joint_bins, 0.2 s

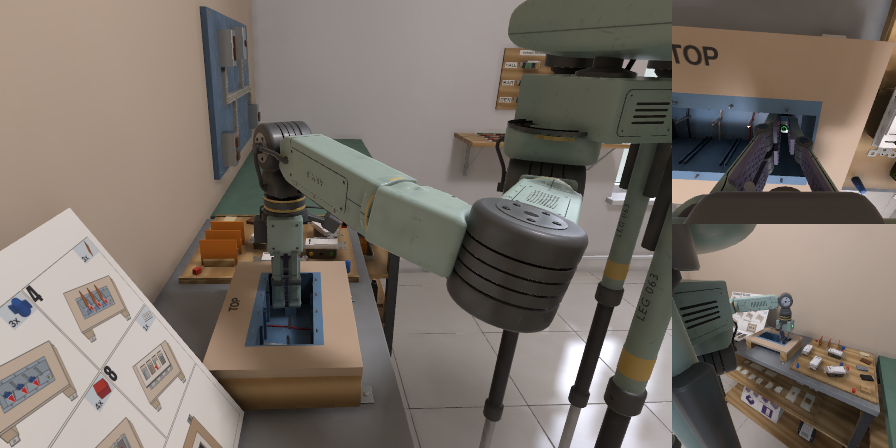R joints -53 94 81 122 82 96 118, 629 -54 39, 0 0 -100, -12 -99 0, 8. Torso joints 593. Base. Camera 700 553 405, -23 -90 -37, -97 23 2

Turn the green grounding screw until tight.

130 125 126 128 130 131 191 18 128 128 128 128
